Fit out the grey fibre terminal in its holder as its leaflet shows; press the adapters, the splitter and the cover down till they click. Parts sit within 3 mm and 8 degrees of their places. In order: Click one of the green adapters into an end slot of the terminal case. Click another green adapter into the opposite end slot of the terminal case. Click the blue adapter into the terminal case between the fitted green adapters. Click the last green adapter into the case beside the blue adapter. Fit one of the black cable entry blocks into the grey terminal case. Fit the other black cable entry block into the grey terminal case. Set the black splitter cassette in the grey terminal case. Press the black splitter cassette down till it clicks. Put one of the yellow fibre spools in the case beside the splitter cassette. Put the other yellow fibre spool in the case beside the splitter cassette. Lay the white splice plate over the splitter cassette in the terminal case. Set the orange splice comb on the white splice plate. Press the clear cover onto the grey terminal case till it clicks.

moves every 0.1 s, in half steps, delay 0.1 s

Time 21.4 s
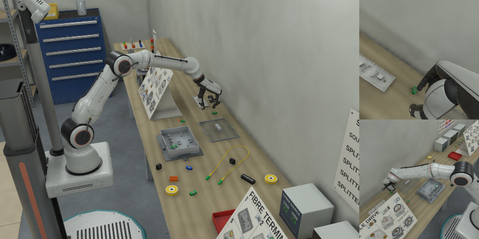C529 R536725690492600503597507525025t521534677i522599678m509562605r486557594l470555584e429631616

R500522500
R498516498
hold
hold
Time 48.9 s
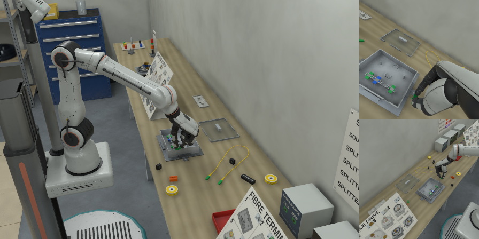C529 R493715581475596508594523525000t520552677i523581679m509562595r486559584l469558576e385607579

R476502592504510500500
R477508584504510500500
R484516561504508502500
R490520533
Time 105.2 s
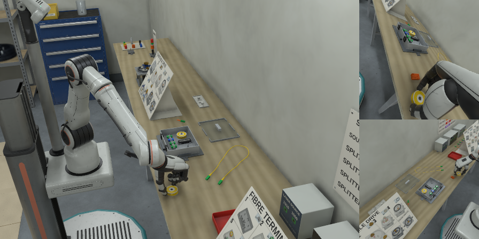C529 R482732526500600500557500582022t522536676i522598677m509561601r486557590l470556580e405614556

Rm500500496r500500496
Ri501491498m500500496r500501496l500501497
R500494500t501509498m500500496r499501496l500501497
R500486500m500500496r499501496l500501497
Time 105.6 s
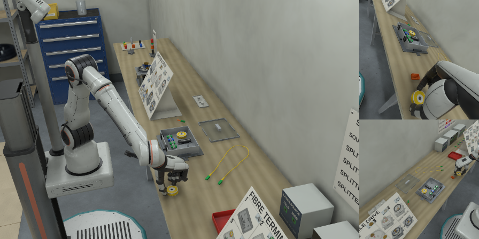C529 R482732526500600500557500582022t521536677i522598677m509561595r486557585l470558576e405614556

R500472504m500501497r499501497l500501497
R499454508
R505446525m500502498r500502498l500501499
R514446554
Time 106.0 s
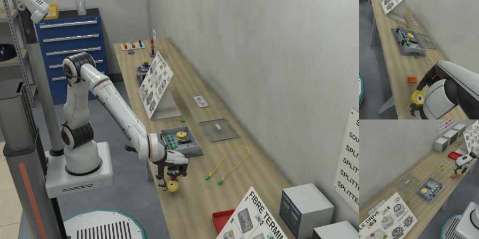C529 R482725527500600500557500582022t521536676i522598677m509562591r486558581l469559573e403613559

R520456580
R522470593m500501499r499502499
R524482601502498500500
R524490601
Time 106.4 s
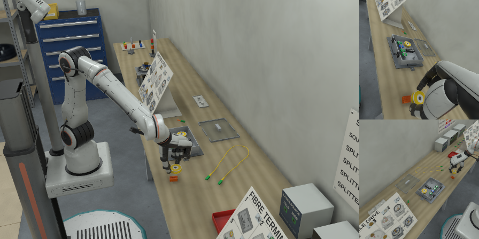C529 R487717544499600499557501582023t521536676i522598677m509564589r485560580l469559572e397610568

R523494603
R524496599
R524498599
R524498599502500498500
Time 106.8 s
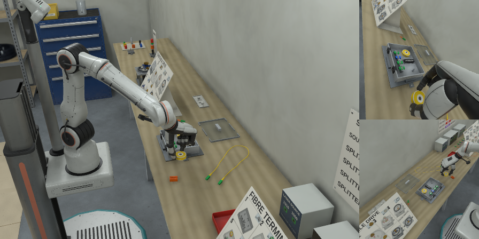C529 R492716567499600500557501582023t521536676i522598677m509564589r485561579l469559572e394608574

R524500599
R526502601
R524504597
R521508589
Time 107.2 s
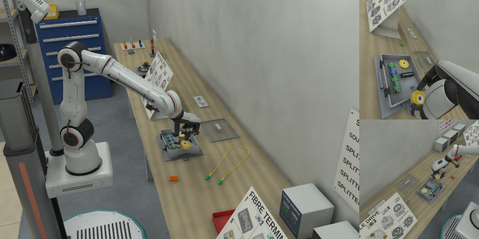C529 R498716589498600499557501582023t521536676i522598677m509564589r485561579l469559572e393608577

R515516566
R509522533
R503518510
R500508500
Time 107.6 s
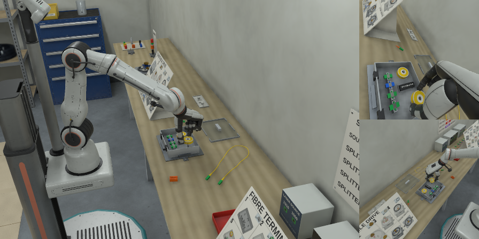C529 R501720601499600500557501582023t521536676i522598677m509564589r485561579l469559572e396608579

hold
hold
hold
R498500500500498500500
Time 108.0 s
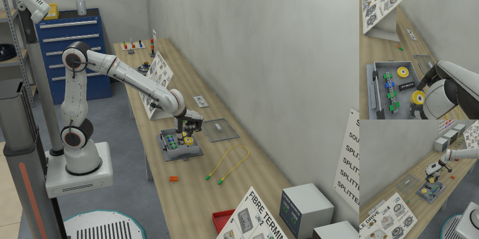C529 R501720601499600501557500582023t521536676i522598677m509564589r485561579l469559572e396609579

hold
R496510500498500498500
R494518497
R494522497498500498500
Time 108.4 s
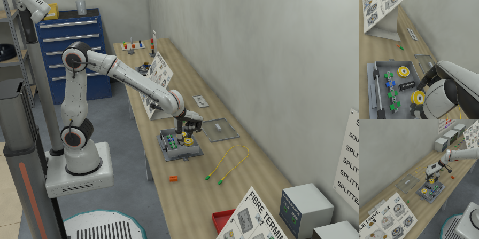C529 R501721601500600500556500583023t521536676i522598677m509564589r485561579l469559572e396609579

R498518500498500498500
R500514502
R502508500
R500508498
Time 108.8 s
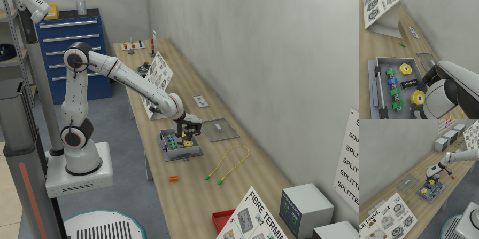C529 R501726601501600499556501583023t521536676i522598677m509564589r485561579l469559572e398609579

R498510498
R498516500
R498516500
R498510500
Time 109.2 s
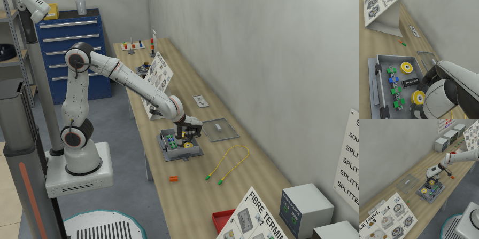C529 R501729601501600499556501583023t521536676i522598677m509564589r485561579l469559572e399609578

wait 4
R500500498
hold
hold
Rt501507499i500493499
R498496498t500502500i500498500
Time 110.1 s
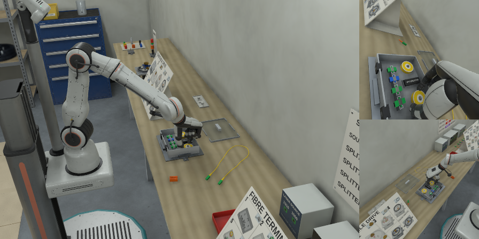C529 R501730600501600499556500583023t522536676i522598677m509564589r485561579l469559572e400609578

R498488498t500499500i500501500
R500476500t500499500
R503454508498500502500t500498500i501501500
R505438525496502504500t500497500i500502500
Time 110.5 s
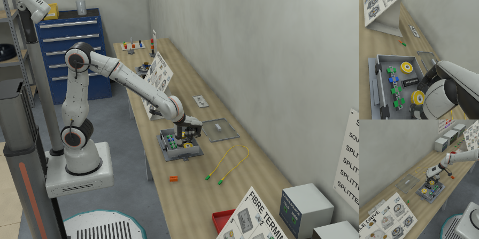C529 R501729600501600499556500583025t522535677i522599678m509564589r485561579l469559572e399609578

R512444558491504507500t500495500i500503500m500498507r500498506l501497504
R521464591489504511500i499502500m500497510r500498505l500498504
R527482605487504513500t500498500m500498511r500498509l501498507
R527490611487506511500i500501500m500500508
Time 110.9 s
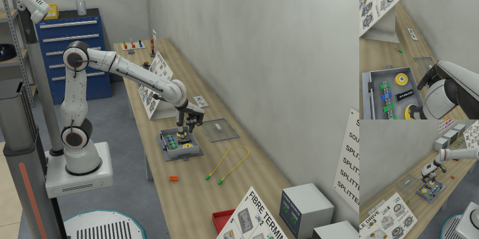C529 R503717612496600493558508581030t522531677i522602678m509562596r485559584l469557576e397609581

R525494609487506511500m500500503r500499507l501500502
R525496609487506511500i500501500m500500503r500500503l500500502
R525500607489506511500m500500503r500500503l500500502
R525500609491506509500l500500502
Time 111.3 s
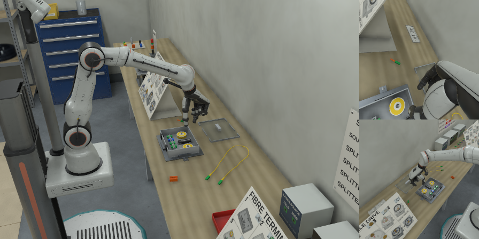C529 R509716635485597482560524577031t522530677i522603678m509561603r486557592l469557581e409612589

R525500609495506506500l501500502
R523500605500506502500
R522498601504504498500l501499502
R521498603509504495500
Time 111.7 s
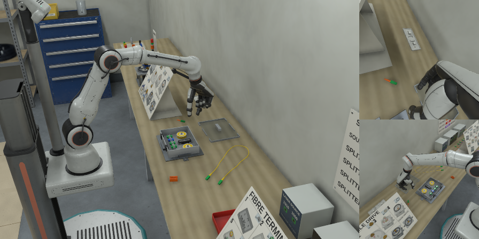C529 R514716659478595477562532572031t522530677i522603678m509561605r486558594l469556583e422620601

R521498603511506493500
R522500601511506491500
R522504601511506491500
R522510601513506493500
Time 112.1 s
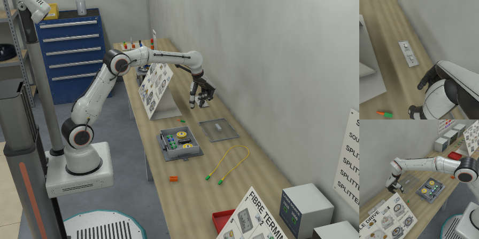C529 R519716682480596483565526571031t522530677i522603678m509561605r486558594l470555585e428628611

R520518593513506493500
R518524580511506493500
R512522558509504493500
R509518531507502495500
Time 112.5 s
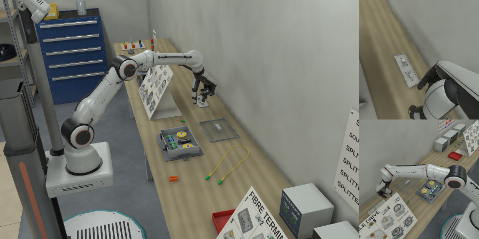C529 R523719702482598489569520570031t522530677i522603678m509561605r486558594l470555585e434638622

R505508511
hold
hold
hold
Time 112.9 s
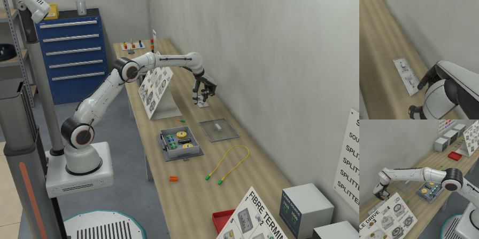C529 R525723709485598492570517569031t522530677i522603678m509561605r486558594l470555585e435641624

hold
hold
R500496496
hold
R498496496
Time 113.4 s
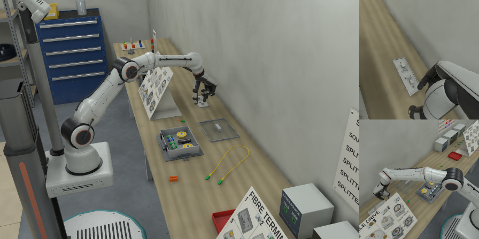C529 R525723709485599492570516569031t522530677i522603678m509561605r486558594l470555585e434640623

hold
hold
R497508508t500504500i500497500
R496520516
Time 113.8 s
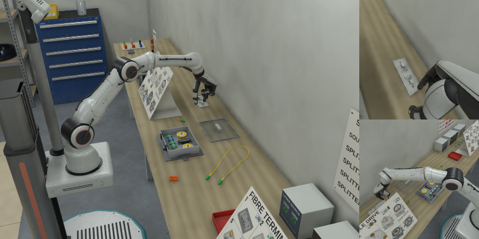C529 R525723708485599492570516569031t522530677i522603678m509561605r486558594l470555585e434640623

R495530514500502500500i500496500
R496530504i500499500
R498524500t500506499i500495499m500500497r500500497l500500498
R498514500t500501500i499500500m499500500r500499500l501500500
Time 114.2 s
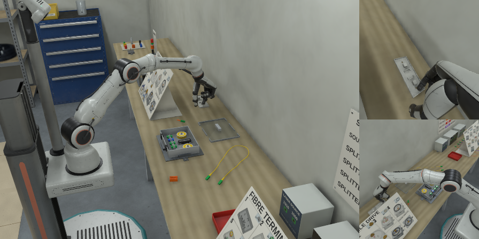C529 R525729711485599492571516569026t522534677i522600678m509561605r486558594l470555585e435643625

R498506498t500504499i500496499m500500499r500500499l501500499
Rt500497501i500501501m500500502r500500501l500500501
Rt500501500i500500501m500501501
Rt499497501i499502501r500500501l500500501
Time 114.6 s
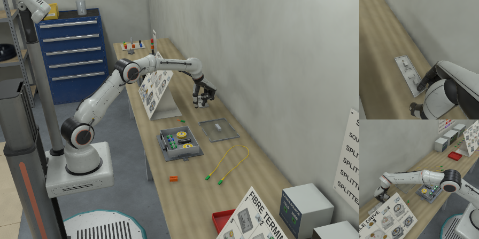C529 R525731711485599493571516569022t522536676i522597677m509561605r486557593l470555584e435643625

R498500496t500498500
R501500488i499503500
R504500476
R506500466i499503501
R508500463
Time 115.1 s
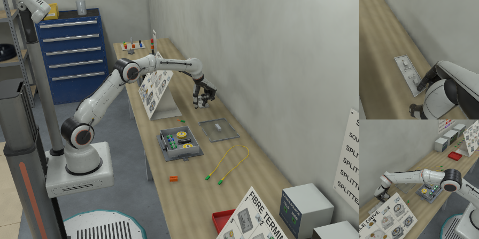C529 R525731710485599493571516569025t521534677i522598678m509562605r486557594l469555584e435642624

R508502461
R506502460
R506502460
R508502463
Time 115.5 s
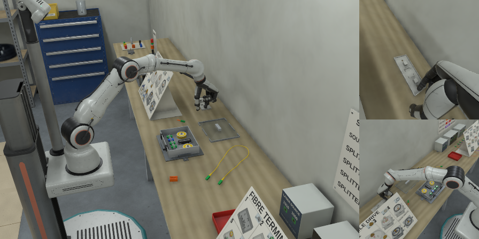C529 R527730702485599493571515569026t521534676i521600679m509562605r486557594l469555584e435639620

R508502463i500500499
R508502461
R508502461
R506500462i499500500
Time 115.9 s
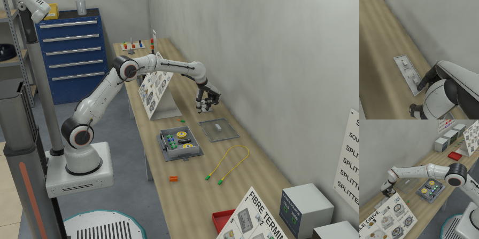C529 R529731695485599493571515569025t521534676i521599678m509562605r486557594l469555584e435637617

R506500466
R505500472i499500501
R502500484
hold
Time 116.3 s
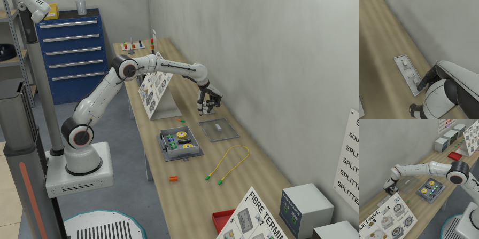C529 R531731688485599493571515569025t521534676i521599678m509562605r486557594l469555584e435635614

hold
hold
R498488498500500500500t500505500i500493500
R500474500502502500500t500511500i501488500
R502470502506514501500t500511500i501493499
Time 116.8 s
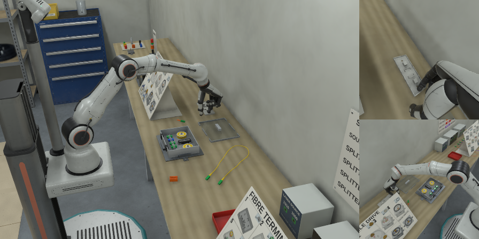C529 R531730687485599493571516569023t522535676i521597679m509562605r486557594l469555585e435634613

R501476506510528499500t500504500i501495499
R501484510512534497500t500502500i500498500
R503486514512536497500t500501499i500496499r500500499
R502488516512536497500t500501500i500499500r500500501
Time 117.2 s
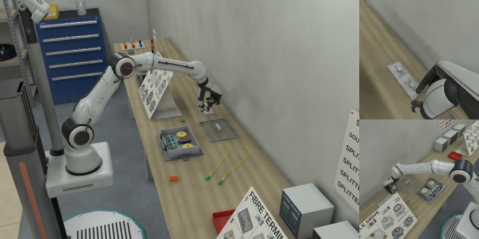C529 R531726689485599501580512559009t522544677i522588678m509562605r486557594l469555585e432631612

R502490516513534495500t500502500i500498500r501500500
R502490516513534493500t500506499i500495499m500500497r500500497l501501497
R501492514511532493500t500501500i499500500m500499500r500500499l501500500
R499492512509524495500t499498501i499503501r500500501
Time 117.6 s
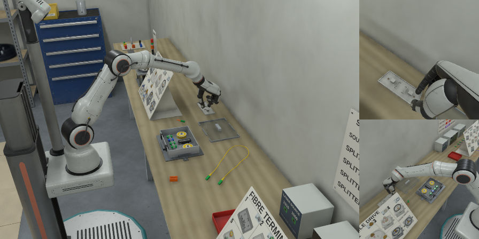C529 R533723694490598516594504533004t522548676i523584677m509562604r486557593l470556584e428628613

R499494508506516497500m500500502r500500502
R500496504502508496500
hold
hold
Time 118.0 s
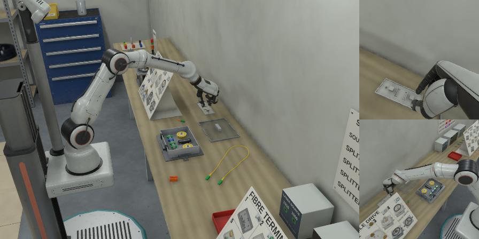C529 R533723697495597522598500520007t521546677i522587678m509562606r486557594l470555584e425627613

hold
R504506502500498500500
R507514509500496500500
R507524509500496500500
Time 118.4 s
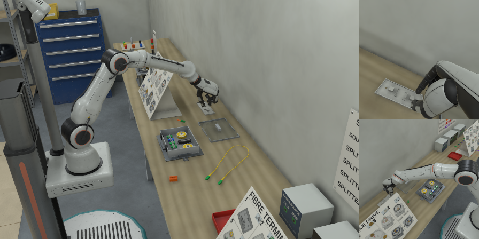C529 R533723697496598522598500520007t521546677i522587678m509562606r486557594l470555584e426628614

R505528509500496500500
R502526504
R500522500
R498516498
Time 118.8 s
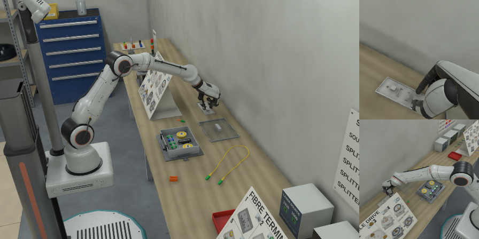C529 R535729699495598521597501523007t521546677i522587678m509562606r486557594l470555584e429631616

R498512496
hold
R498500498
hold
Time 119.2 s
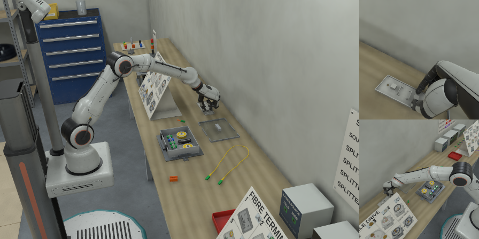C529 R535732699495598521597500523007t521546677i522587678m509562606r486557594l470555584e430632616

hold
Rt500505500i500496500
Rt500507500i501494500
Rt500507500i501494500
Rt500507499i500498499
Rt500505498i500495498m500500499
